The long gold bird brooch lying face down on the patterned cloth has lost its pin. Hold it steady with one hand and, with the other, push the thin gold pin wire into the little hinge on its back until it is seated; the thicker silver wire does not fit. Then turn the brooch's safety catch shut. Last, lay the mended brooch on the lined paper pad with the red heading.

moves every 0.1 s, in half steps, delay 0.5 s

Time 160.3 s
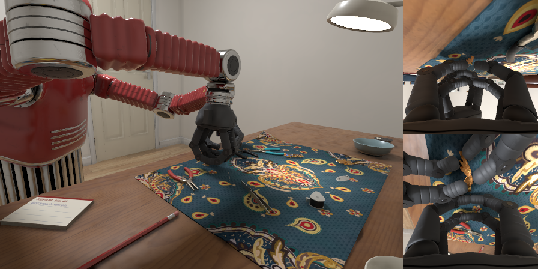C514 R507551382494599491586500450000t518495632i518505632m482505631r482495631e448487334 L514549394497566425600500496007t519512631i518489631m482489631r482511630e462530497

L499502499
hold
L499500501i500497501
L499502501m500499500
Li500497501
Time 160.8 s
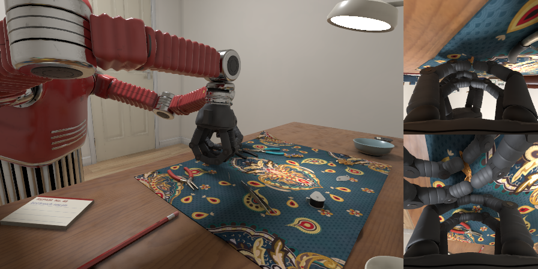C514 R507551382494599491586500450000t518495632i518505632m482505631r482495631e448487334 L514550393497566425600500496000t519509629i518494629m482494629r482507629e462530496

R499498499 L497504500
hold
Li500497502
Li500496503
hold
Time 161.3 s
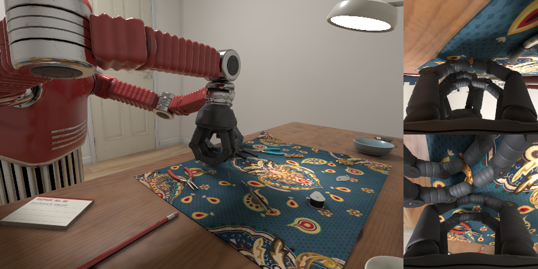C514 R507551382494599491586500450000t518495632i518505632m482505631r482495631e448487334 L514550393497566425600500496002t519510631i518491630m482490631r482510630e462530496

L500502500i500496504
Li500496504
Li500496504
Li500496504
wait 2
Li500495504
R499496501
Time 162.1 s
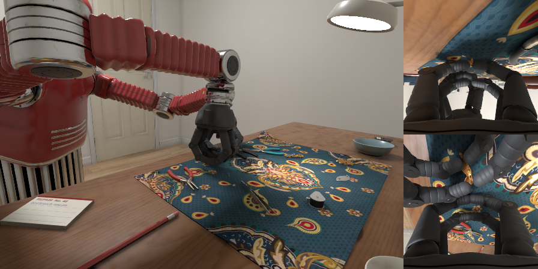C514 R507551381494599491586500450000t518495632i518505632m482505631r482495631e448487334 L514550393497566425600500496003t519510631i518491630m482490631r482510630e462530496

hold
Li500495505
R501498501
hold
hold
R499498501
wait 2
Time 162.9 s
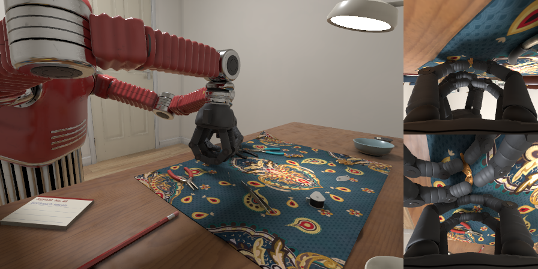C514 R507551382494599491586500450000t518495632i518505632m482505631r482495631e448487334 L514550393497566425600500496003t519510631i518490630m482490631r482510630e462530496

hold
hold
hold
hold
hold
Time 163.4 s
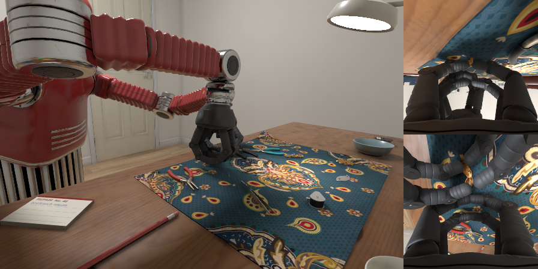C514 R507551382494599491586500450000t518495632i518505632m482505631r482495631e448487334 L514550393497566425600500496004t519510631i518490631m482490631r482510630e462530496

hold
R499496499t501506496i500491494m500492495r500508495
R496494493t501504497i500494496m500494497r500506497 Li500497503
R493494487499500501500t500505496i500493495m500493496r500507496
R490494484t500509493i500487490m500486491r500514491 Li500497502
R490494484t500511492i500484488m500484489r500516488 Li500498502
R493496487t500512492i500482487m500482488r500518487
R494496492t500511492i500484488m500485489r500516488 Li500500501
R499498499t500507494i500488491m500489492r500511492
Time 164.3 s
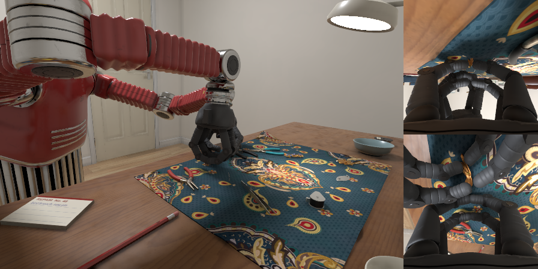C514 R507551381494599490586500450000t519495632i518505632m482505631r482494632e448487333 L514550393497566425600500496005t519510631i518489632m482490631r482510630e462530496

R503500506t500504496i500492494m500493495r500507495 Li500501500
R506502511t500501498i500497497m500497498r500503498
R504502510i500498498m500498499r500502498 Li500502500
R503500508t500501499i500498498m500498498 Li500502499
R501500507m500498498
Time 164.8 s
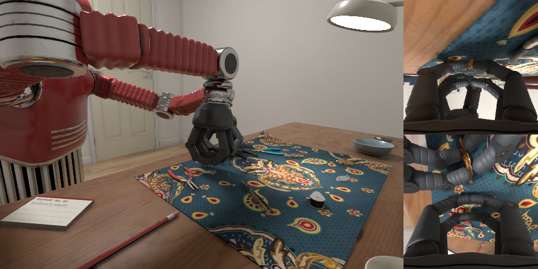C514 R505550378493599490586501450000t518495631i518505632m482505631r482495631e446487331 L514551393497566425600500496006t519510631i518487632m482490631r482510630e462530496

R501500504 Li500503499
R501498501
Rr500502498 Lt500500499i500503499
Li500503499
hold
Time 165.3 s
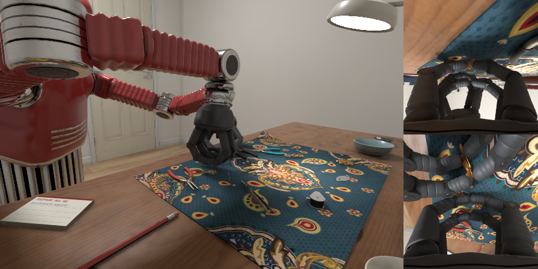C514 R506551380493599490586501450000t518494631i518506631m482506631r482493631e448487333 L514551393497566425600500496006t519510631i518488632m482490631r482510630e462530496

Li500503499
Ri500498498m500498499 Li500503499
hold
Rt500501499 Lt499500500i500503499
hold
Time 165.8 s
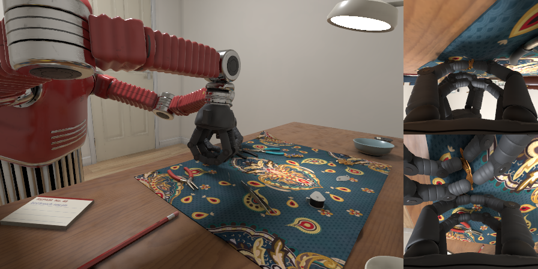C514 R507551381493599490586501450000t518494631i518506631m482506630r482493630e448487334 L514551393497566425600500496005t519510630i518489631m482490631r482510630e462530496

Rt500501499 Lt500499501i500504499
R496494496 Lt500499501
R493490490 Lt500502501i500501499m500498500r500502500
R490484487 Lt500506500i500496499m500494500r500506500
R489480486 L500498500t500510501i500492499m500492500r500508500
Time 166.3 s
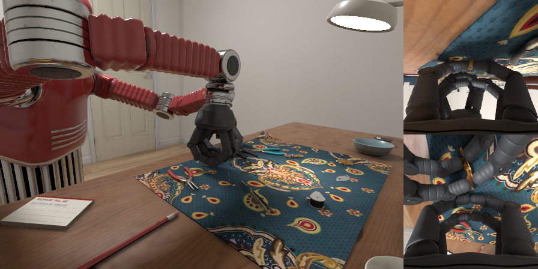C514 R507551381493599490586501450000t518494630i518507630m482506630r482493630e448487334 L514551393497566425600500496005t518510630i518490631m482490631r482510630e462530496

R490476487 L499496501t500509500i500491499
R493474487 L499494501t501507500i500493500
R494476492 Lt501504500i500497501
R496482496 L500492500t500499500i500500501
Rm500499499 L499492499t500497500
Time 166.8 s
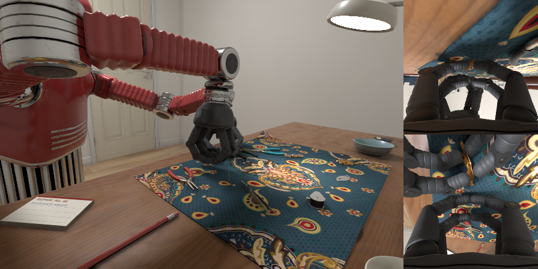C514 R505549379493599490586501450000t518494630i518507630m482506630r482493630e446486331 L514551393497566425600500496008t518513630i518489630m482487631r482513630e462530496

R500494500 L497490500
L499490501t500498500
Rt500501499r500502499 L500486503
R499498501500496500500t500498500i500501500m500502500r500499500 L499482504
R499498501500492500500t500492500i500507500m500508500r500492500 L499480510
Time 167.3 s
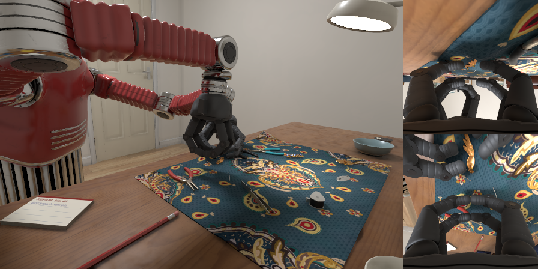C514 R504545376494599490586501450000t518494630i518507630m482506630r482493630e445485330 L514550393497566425600500496024t519522631i518481630m482482631r482518630e462530496

R501498501501486499500t500489501i500511501m500511501r500489501 L499476518
R503496503503480500500 L500472528
R504496501503474500500t500496500i500505500 L500470540e500500528
R506498503504470499500t500500499m500501500r500499500 L500474548
R506498503504468499500t500501500 L500478551
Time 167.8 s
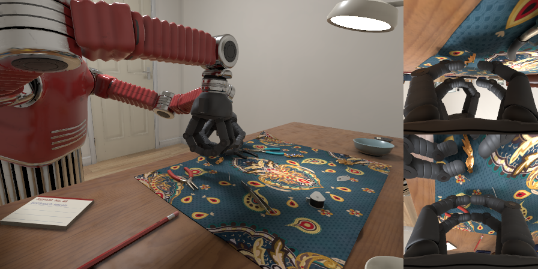C514 R504544377493599490587501451000t518492630i518507630m482508630r482493630e445484330 L514547394497566425600500496020t518518631i518482630m482482631r482518630e463529497

R504498504504470499500i500499500m500499500r500501500 L500484542
R504496504503472500500 L500488531
R504498501504470501500t500501500m500499500r500501500 L499494521
R506498503504470501500m500499500
R506498503504470499500t500501500i500499500m500498500r500501500e497500497 L499498504
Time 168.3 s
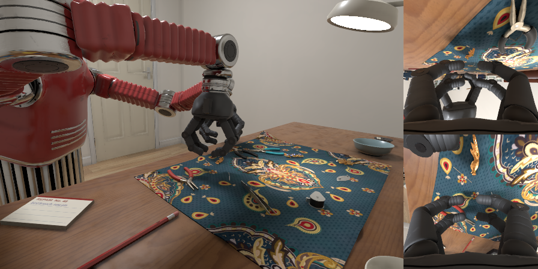C514 R506544377496600491595501468018t518483630i518517631m482517631r482483631e445485330 L515542402497566425600500496020t518518631i518482630m482482631r482518630e463528503

R504496504504470499500t500501500r500501500
R504496501504470499500m500499500
R506498503503470500500
R506498503503470500500
R504496504504470501500
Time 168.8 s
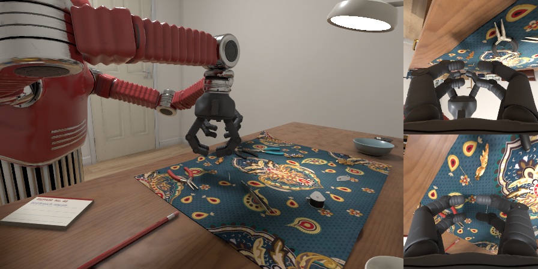C514 R508544378498600494600502497016t518484631i518516630m482516631r482484631e445486330 L515540410497566425600500496020t518518631i518482630m482482631r482518630e463528509

R504496501506472500500
R504498501504474499500
R504498501503474500500
R503496503501480499500
R500496503501488499500
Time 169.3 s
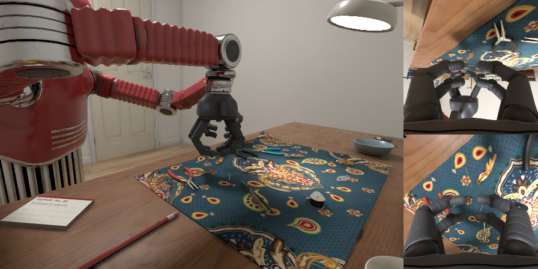C514 R509544379499600497597502525014t518485631i518515630m482515631r482485631e445487330 L515540410497566425600500496020t518518631i518482630m482482631r482518630e463528509

hold
hold
R500498500
hold
hold
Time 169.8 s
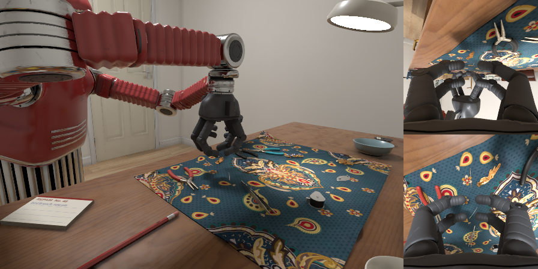C514 R511544380500600500589500545014t518485631i518515630m482515631r482485631e446488330 L515540410497566425600500496020t518518631i518482630m482482631r482518630e463528509

hold
Lt500502502i500498502m500498502r500502502
Lt500513510i500486511m500486511r500514511
Lt500534517i500466517m500466517r500534517
Lt500544514i500457514m500457514r500543514
Lt500537506i500462506m500462506r500537506
Lt500524499i500476500m500475499r500525499
Li500487498m500487498r500513498
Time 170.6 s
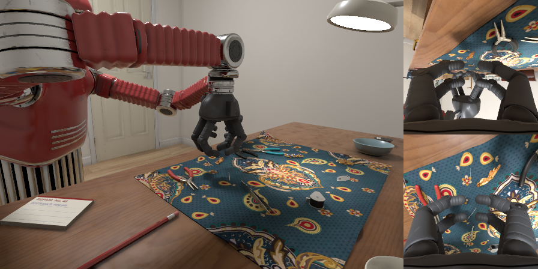C514 R511545380500600500589500545014t518485631i518515630m482515631r482485631e446489330 L515540410497566425600500496027t519522634i518478634m482478634r482522634e463528509

hold
hold
Lt500493500i500503500m500503500r500497500
Lt500489500i500507500m500507500r500493500
Lt500489500i500510500m500510500r500490500
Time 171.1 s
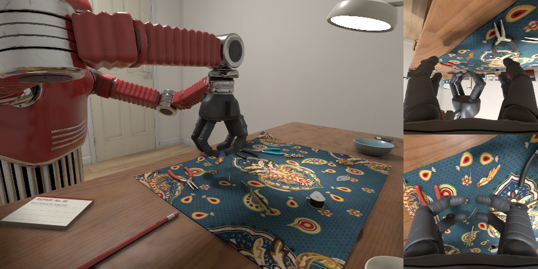C514 R511544380500600500589500545014t518485631i518515630m482515631r482485631e446489330 L515540410497566425600500496126t519572647i518428647m482428647r482572647e463528509

Lt500492499i500510499m500511499r500489499
Lt500494499i500510499m500510499r500489499
Lt500495500i500510500m500510500r500490500
Lt500495500i500510500m500510500r500490500
Lt500495500i500511500m500511500r500489500
Lt500493500i500512500m500512500r500488500
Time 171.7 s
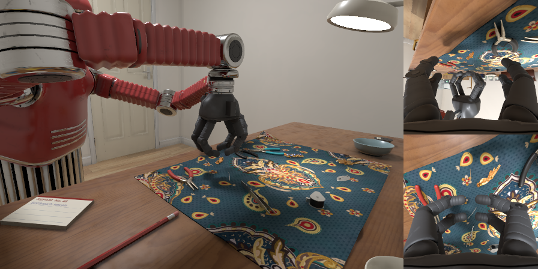C514 R511544380500600500589500545014t518485631i518515630m482515631r482485631e446489330 L515540410497566425600500496110t519562647i518436647m482435647r482565647e463528509

Lt500493500i500512500m500512500r500488500
Lt500492500i500512500m500512500r500489500
Lt500492500i500512500m500511500r500489500
Lt500492500i500512500m500511500r500488500
Lt500492500i500512500m500512500r500488500
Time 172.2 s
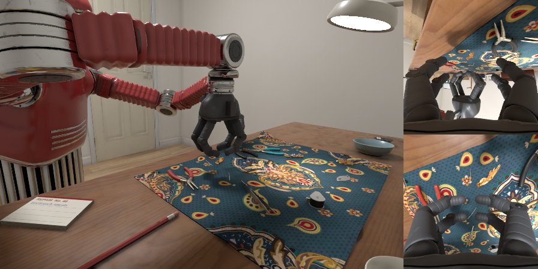C514 R511544380500600500589500545014t518485631i518515630m482515631r482485631e446489330 L515540410497566425600500496086t519553647i518451646m482451647r482548646e463528509

Lt500491500i500512500m500512500r500488500
Lt500490500i500511500m500512500r500489500
Lt500489500i500505500m500505500r500495500
Lt500489500i500504500m500505500r500496500
Lt500489500
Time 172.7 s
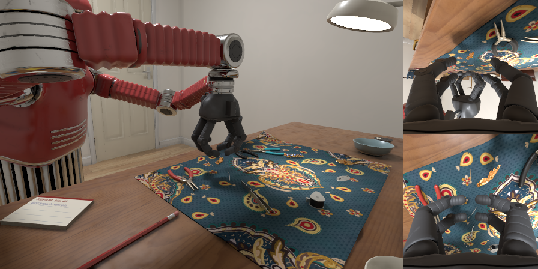C514 R511544380500600500589500545014t518485631i518515630m482515631r482485631e446489330 L515540410497566425600500496056t519541647i518469647m482468647r482531647e463528509

Lt500497499i500507498m500507498r500493498
Lt500490496i500518493m500518493r500482493
Lt500497500i500499500m500499500r500500501
L497496497t500496500i500503500m500503500r500497500
L499496493t500501502i500491503m500491503r500509503
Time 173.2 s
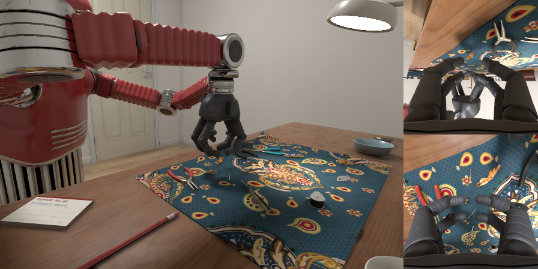C514 R511544380500600500589500545014t518485631i518515630m482515631r482485631e446489330 L515540410497566425600500496028t519525647i518481647m482480647r482520647e463528509

L499494487500498500500t500501501
L499494482
L497492477503498500500i500497501m500497501
L497492475503496500500
L499492473503496500500
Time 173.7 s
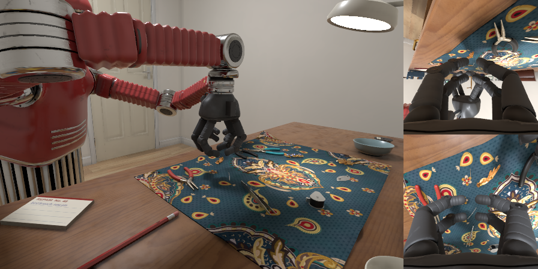C514 R511544380500600500589500545014t518485631i518515630m482515631r482485631e446489330 L515540409497566425600500496013t519517646i518488645m482488645r482512645e463528509

L499492473
L499492473503498500500
L497494477503496500500
L497496483
L499500490
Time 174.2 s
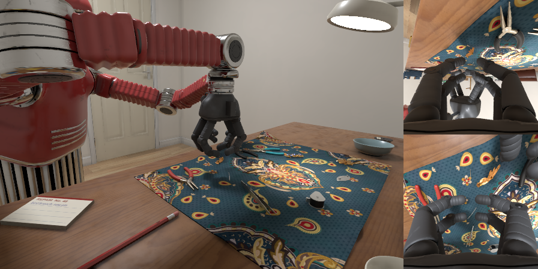C514 R511544380500600500589500545014t518485631i518515630m482515631r482485631e446489330 L515539404499567426600500498020t519518647i518482646m482482647r482517646e463526504

L500506497
L499508501
L499508501
L499506501
L497506500
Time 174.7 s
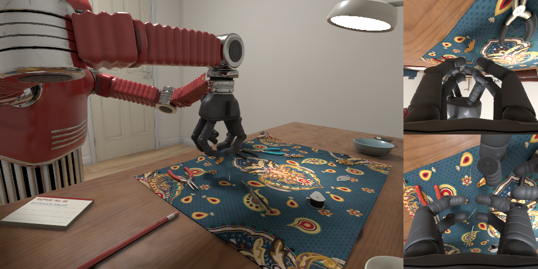C514 R511544380500600500589500545014t518485631i518515630m482515631r482485631e446489330 L515538398500568427600501500020t519518647i518482646m482482647r482517646e464524500

L497506500
L499506501
L500504500
L500504500
L497502500
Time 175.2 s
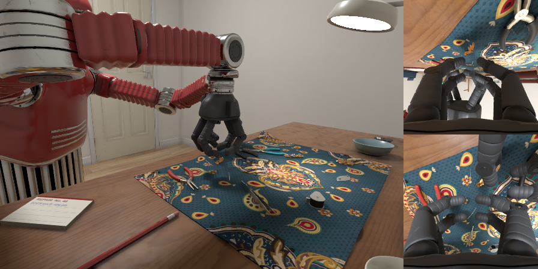C514 R511545380500600500589500545014t518485631i518515630m482515631r482485631e446489330 L515541398500568427600501500020t519518647i518482646m482482647r482517646e463526500

L497500500
L499498501
L499498499
hold
hold
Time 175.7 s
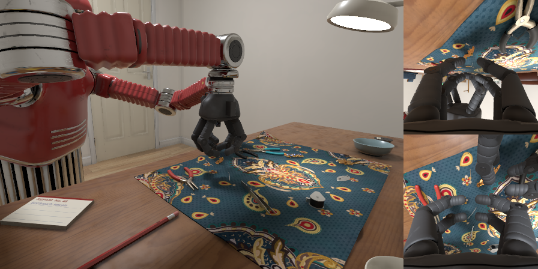C514 R511544380500600500589500545014t518485631i518515630m482515631r482485631e446489330 L515543398500568427600501500020t519518647i518482646m482482647r482517646e463527500

hold
hold
L499498501
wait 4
L499500496
L499504490
L497506486
L497508486
L499508487
L499508490
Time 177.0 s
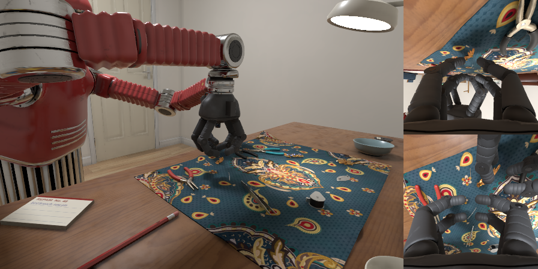C514 R511544380500600500589500545014t518485631i518515630m482515631r482485631e446489330 L515544398500568427600500500020t519518647i518482646m482482647r482517646e463527500

L499506493
L499504496
L499502499
L499502499
L499502499
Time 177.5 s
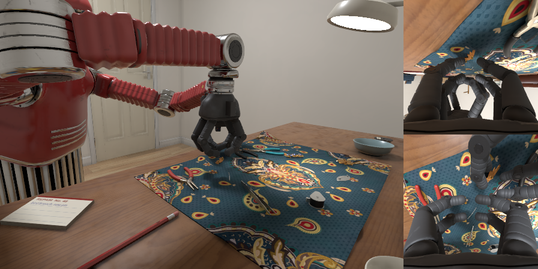C514 R511545380500600500589500545014t518485631i518515630m482515631r482485631e446489330 L515546395500568427600501500020t519518647i518482646m482482647r482517646e463528498

L499502499
hold
hold
hold
hold
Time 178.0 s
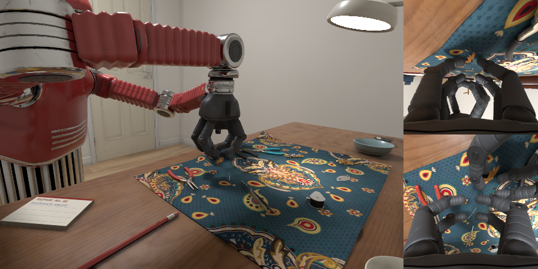C514 R511544380500600500589500545014t518485631i518515630m482515631r482485631e446489330 L515548394500568427600501500020t518518647i518482646m482482647r482517646e462528497

hold
L499494501
L497486506
L499476513
L499470521
L499468533
L497466537
L499470533
L497478523
